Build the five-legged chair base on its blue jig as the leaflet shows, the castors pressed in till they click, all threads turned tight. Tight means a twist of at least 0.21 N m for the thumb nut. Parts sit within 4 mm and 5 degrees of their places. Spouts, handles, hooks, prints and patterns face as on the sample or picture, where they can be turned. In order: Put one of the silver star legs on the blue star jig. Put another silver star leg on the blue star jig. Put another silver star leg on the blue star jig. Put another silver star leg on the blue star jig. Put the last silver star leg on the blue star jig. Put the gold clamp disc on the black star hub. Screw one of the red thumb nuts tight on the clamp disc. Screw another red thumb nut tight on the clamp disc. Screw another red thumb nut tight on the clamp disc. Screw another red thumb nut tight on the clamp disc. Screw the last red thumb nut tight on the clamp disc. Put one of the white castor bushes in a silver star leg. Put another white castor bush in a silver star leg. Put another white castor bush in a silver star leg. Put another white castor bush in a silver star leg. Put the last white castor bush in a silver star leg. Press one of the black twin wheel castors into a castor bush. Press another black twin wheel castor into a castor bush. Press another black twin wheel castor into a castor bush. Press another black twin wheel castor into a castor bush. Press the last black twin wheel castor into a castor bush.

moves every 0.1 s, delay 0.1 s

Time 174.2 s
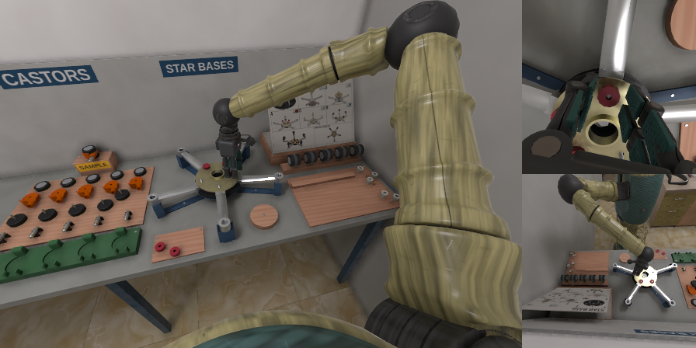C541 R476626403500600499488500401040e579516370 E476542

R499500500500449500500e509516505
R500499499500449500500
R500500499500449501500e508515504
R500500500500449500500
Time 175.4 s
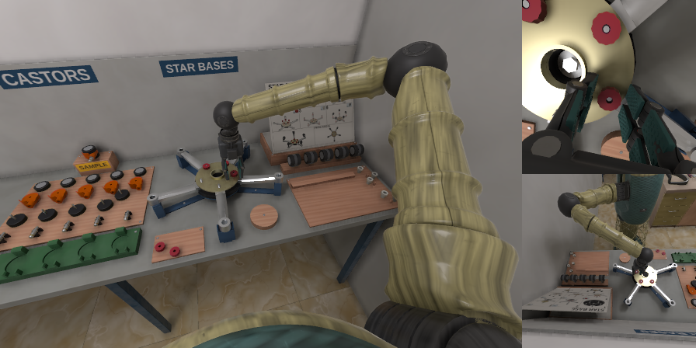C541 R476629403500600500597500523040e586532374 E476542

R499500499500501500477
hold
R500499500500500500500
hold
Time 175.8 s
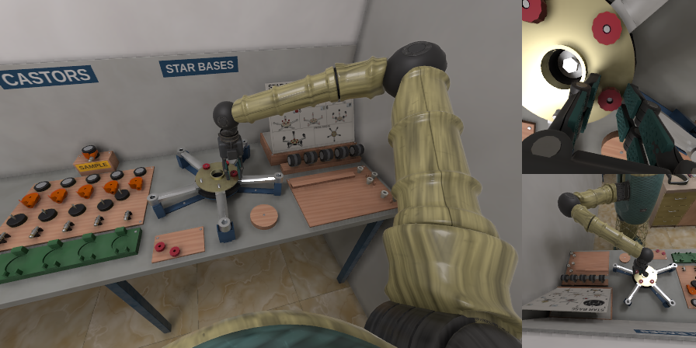C541 R476629403500600500597500523027e586532374 E476542

R499499499500508500500
R499499499500528500500e498496499
R499499499500544500500
R499499499500549500500e496490497
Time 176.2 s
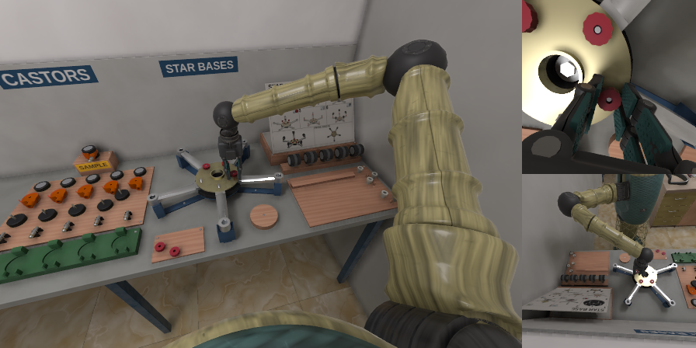C541 R476629403500600500600500495026e585530374 E476542

R499499499500550500500
R500499499500551500500e495488497
R500499499500551500500
R500499499500551500500e493487496
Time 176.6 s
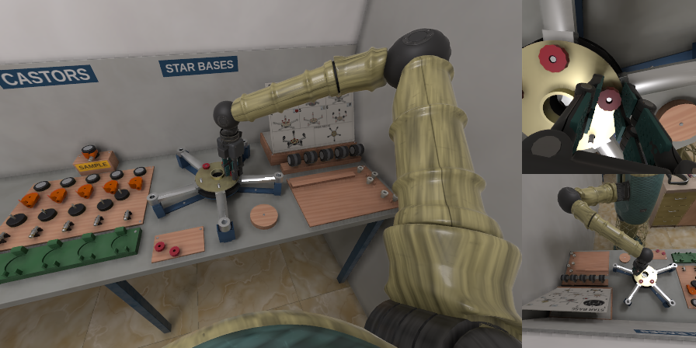C541 R476629403500600500575500434026e584526373 E476542

R500499499500552500500
R500499499500552500500e491487496
R500499499500553500500
R500499499500553500500e490484495
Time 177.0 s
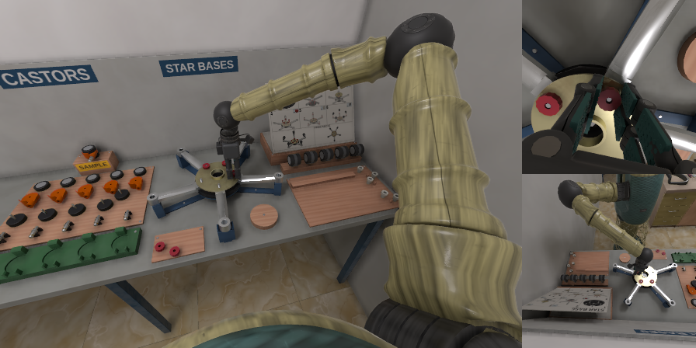C541 R476629403500600500496500400026e579518370 E476542

R500499499500553499500
R500499499500553500500e487482493
R500499499500553500500e487483493
R500499499500553500500
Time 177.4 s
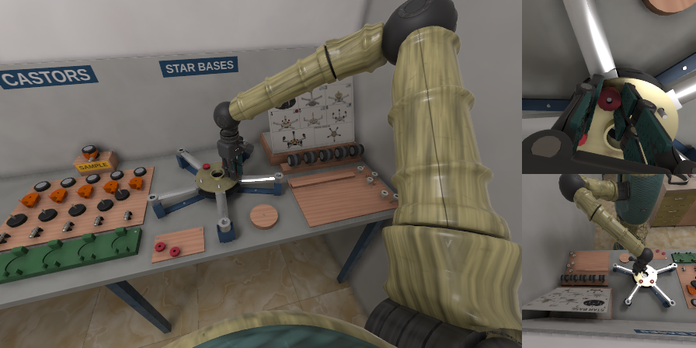C541 R476629403500600500425500434026e574510368 E476542

R500499499500553500500e482480491
R500499499500553500500
R500499499500553500500e480479489
R500499499500552500500
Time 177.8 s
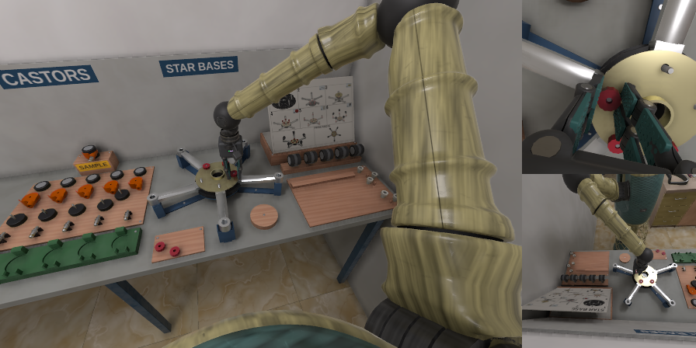C541 R476629403500600500400500500026e567503364 E476542

R500499499500553500500e476479487
R500499499500553500500
R500499499500552500500e472479485
R500499499500552500500e470480485
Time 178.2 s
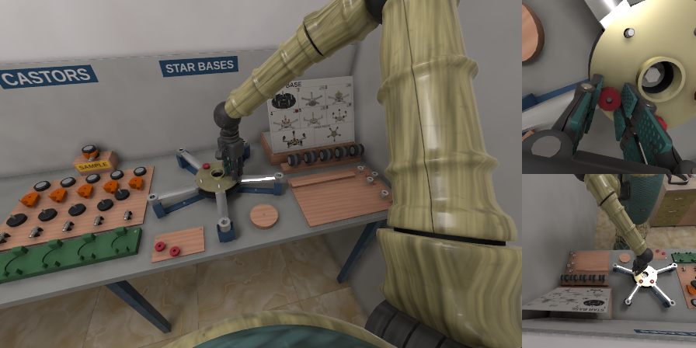C541 R476629403500600500431500572026e557494359 E476542

R500499499500553500500e468481483
R500499500500553500500e465482482
R500499500500549499500e467485483
R500499500500530499500
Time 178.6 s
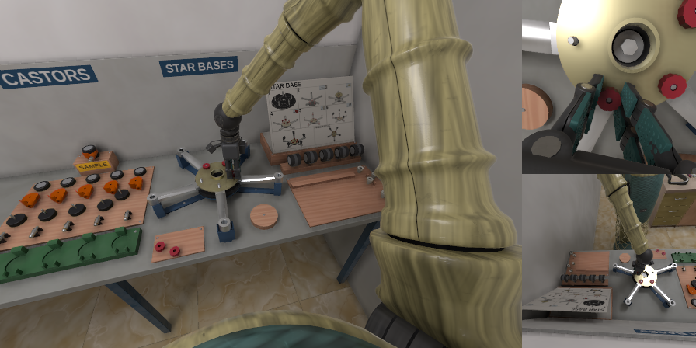C541 R476630403499600500513500599026e540484350 E476542

R500499500500510499500
hold
hold
R500499500501500500514
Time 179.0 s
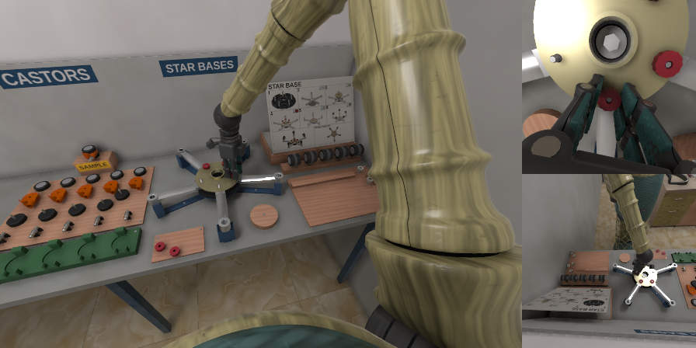C541 R476629403500600500531500595026e538484349 E476542

hold
hold
hold
hold
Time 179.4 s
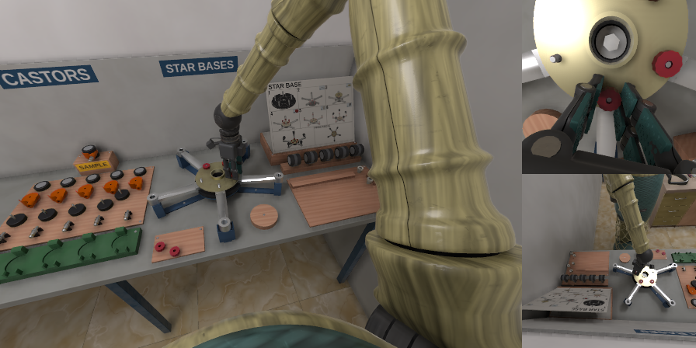C541 R476630403500600500531500595030e538483349 E476542

hold
R500497499500496499500
R500493500499488499500e500497497
R499493500499475500500e508500501
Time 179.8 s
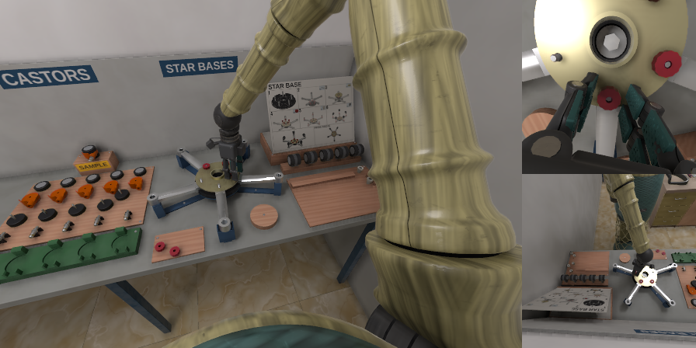C541 R476628403500600500526500597040e538483348 E476542

R499496499500459500500e523508510
R500499500500449500500e533515517
R501501501499447500500
R500501500499446500500e533521519
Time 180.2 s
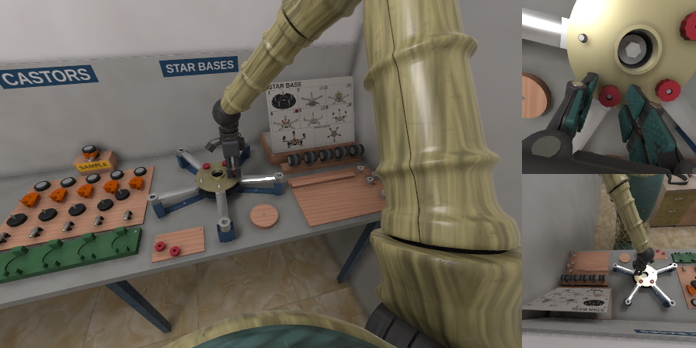C541 R476627403500600500473500596040e546486352 E476542

R499500499500446500500e533522517
R500500499500446500500
R500500500500446500500e528523515
R499500500500447500500
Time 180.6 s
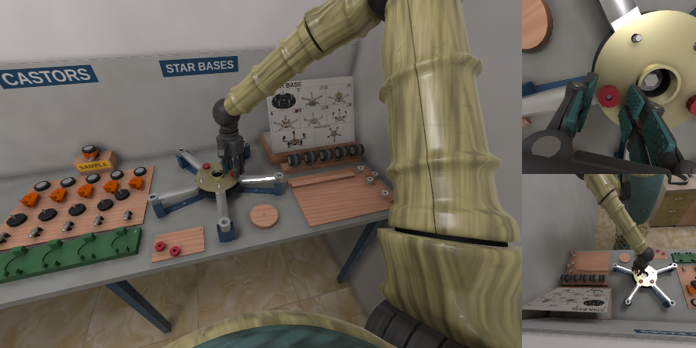C541 R476627403501600500406501535040e563498361 E476542

R499500500500447500500e523523513
R499500499499447500500
R500500499499446500500e520522510
R500500500500446500500
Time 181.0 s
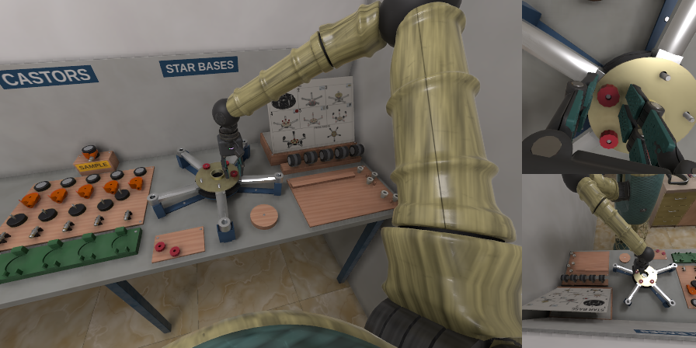C541 R476627403501600500407501464040e570505365 E476542

R500500500500446500500e516521509
R499499499500447500500
R500500499499447500500e513520507
R499500500499449500500
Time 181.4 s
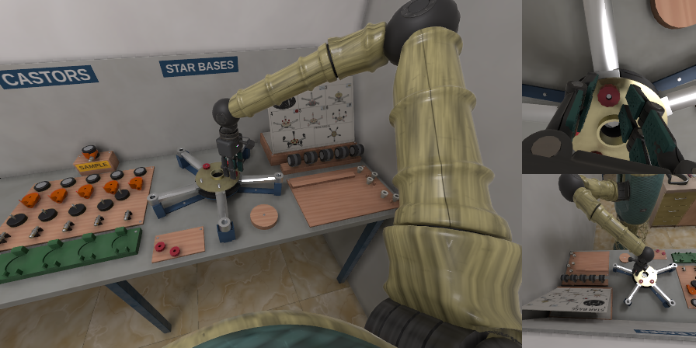C541 R476627403500600500463500407040e577514369 E476542

R500501500500449500500e510517506
R499500499500449501500
R500500499499448500500e509516505
R500500500500448500500
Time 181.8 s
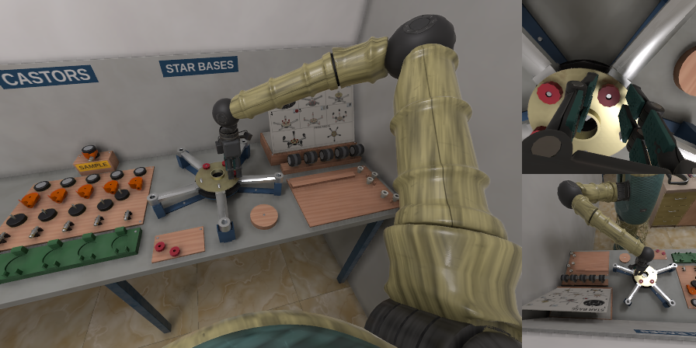C541 R476627403500600500540500408040e582521371 E476542

R500500500500449500500e507514504
R499499499500449500500
R499500500500448500500e506514504
R499501500499451500500
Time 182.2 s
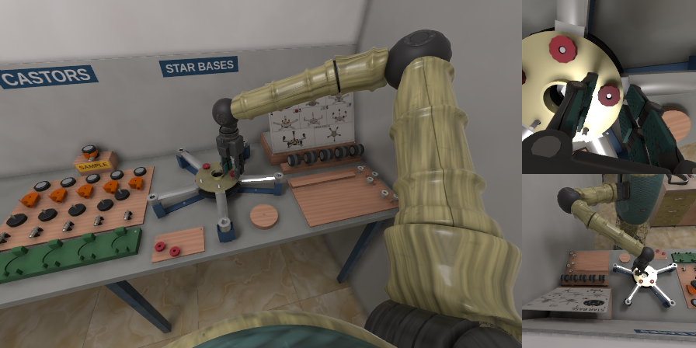C541 R476626403501600500593499464040e584527373 E476542

R500505500500463500500
R500507500500477501500
R500505499500489501500
hold
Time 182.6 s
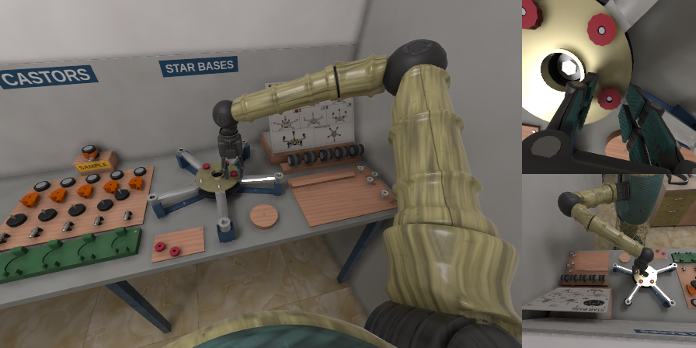C541 R476629403500600500598500522040e586532374 E476542

R500500499500499500500
R499499499500500500477
hold
hold
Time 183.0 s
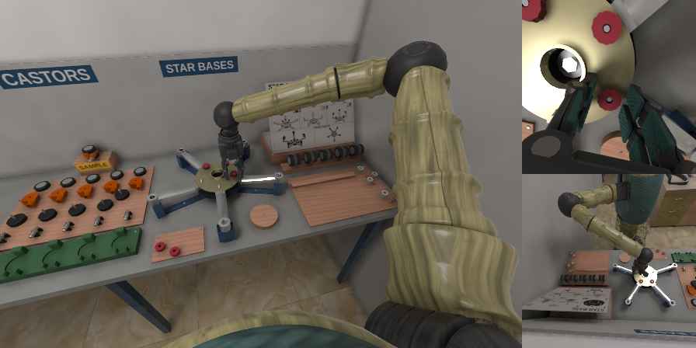C541 R476629403500600500597500523039e586532374 E476542

hold
R499500500500503500500e501503501
R499500500500521500500e499499500
R499500500500541500500
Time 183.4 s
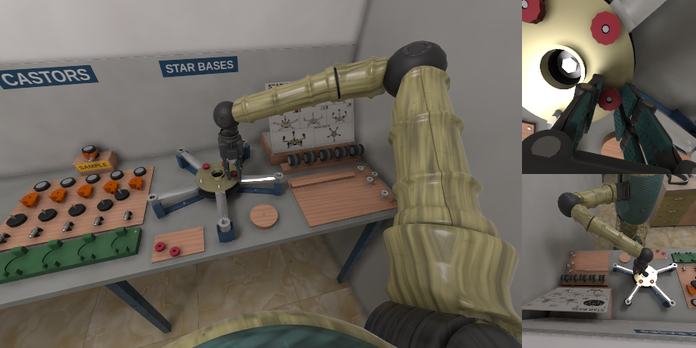C541 R476629403500600500599500517026e586532374 E476542

R499500500500549500500e495489497
R499500499500550500500
R500500499500550500500e495489497
R500500499500550500500
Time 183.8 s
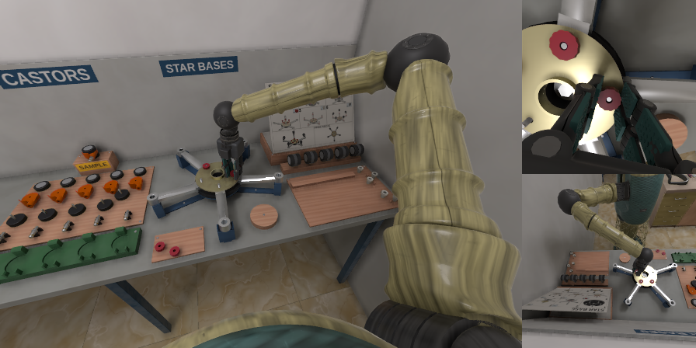C541 R476629403500600500589500454026e584527373 E476542

R500500499500551500500e493488497
R499500499500550500500
R499500499500551500500e492487496
R500500499500552500500
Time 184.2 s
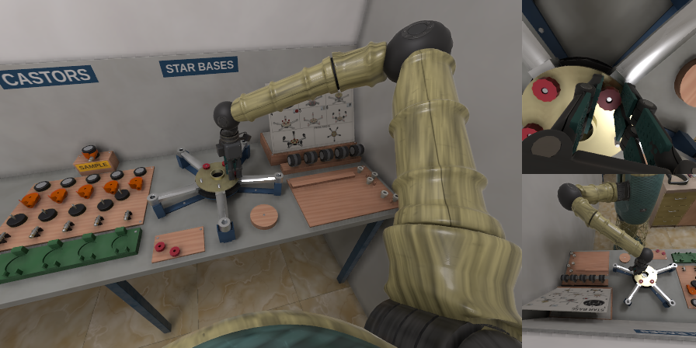C541 R476629403500600500532500405026e581522372 E476542

R500500499500552500500e491485495
R500500499500552500500
R500500499500553500500e488483494
R500500499500553500500
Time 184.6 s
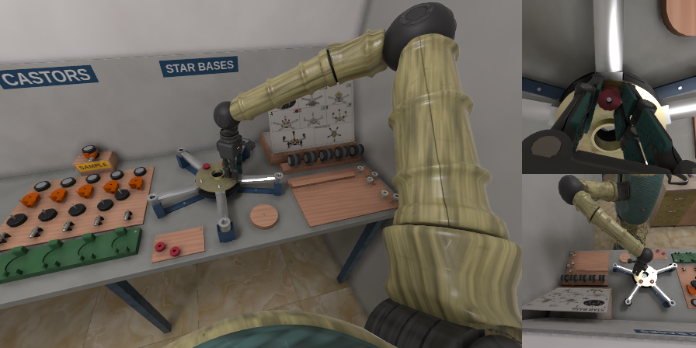C541 R476629403500600500455500411026e577515369 E476542

R500500499500552500500e486483493
R500500499500552500500
R500500499500552500500e482480491
R500500499500552500500e481480490
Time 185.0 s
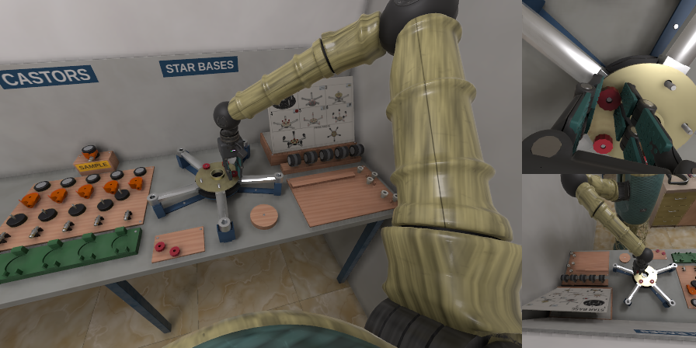C541 R476629403500600500404500472026e570507366 E476542

R500500499500553500500e479479489
R500500499500553500500
R500500499500553500500e474478486
R499500499501553500500e473480486
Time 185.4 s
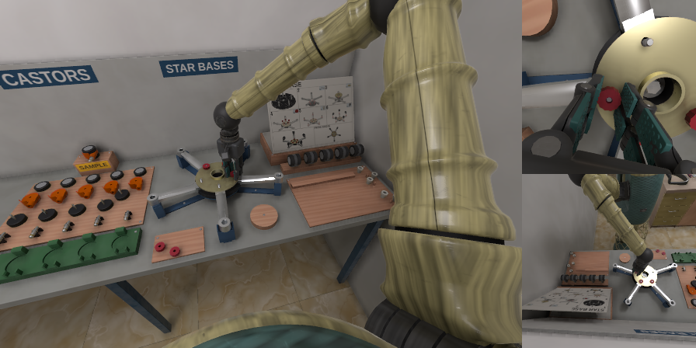C541 R476629403500600500418500558026e558495360 E476542

R499500499501553500500
R500500499500552500500e467480483
R500500500500552500500e467482482
R500500500500552500500e465483482
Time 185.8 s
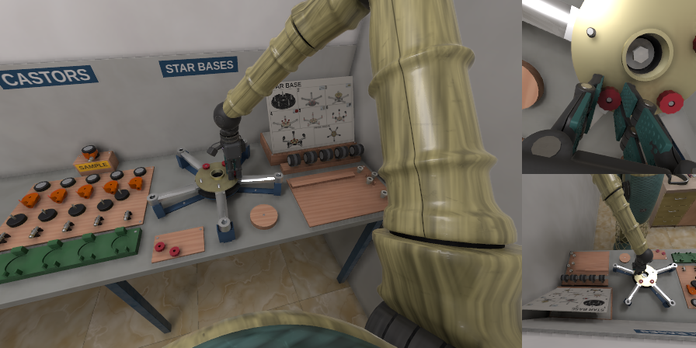C541 R476629403500600500476500597026e549489355 E476542

R499500500501538500500e474488487
R499500500500517499500
hold
hold
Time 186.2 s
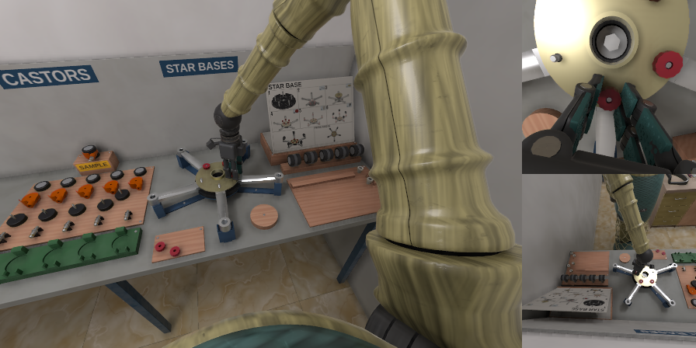C541 R476630403500600500531500595026e539484350 E476542

R500500500501500500513
hold
hold
hold
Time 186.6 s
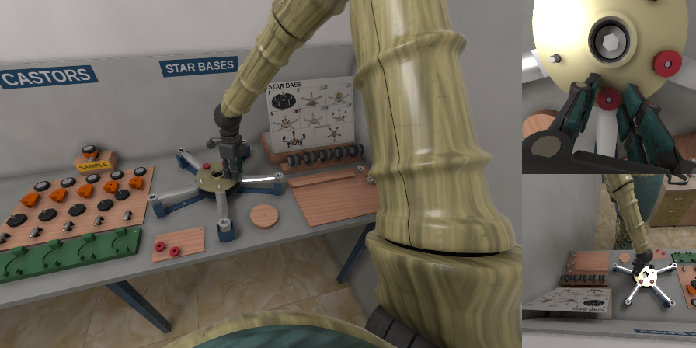C541 R476630403500600500531500595039e538484349 E476542

R500498500500498500500
R500495500499491500500e500498498
R500492499499481499500e502497497
R499494499500465499500e516504506
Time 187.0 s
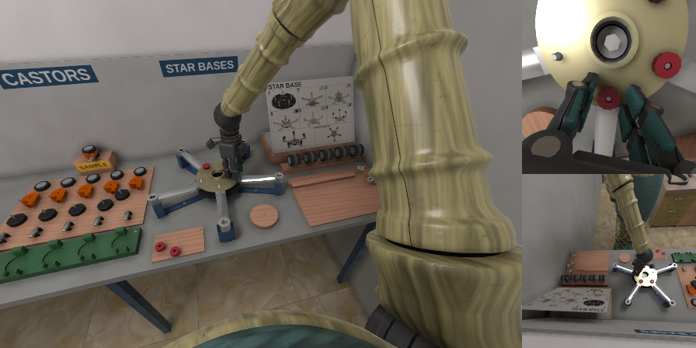C541 R476629403500600500525500597039e538483349 E476542

R499498500500452500500e530513515
R501501501499447500500
R501501500499446500500e534520518
R499499500500447500500e534521518
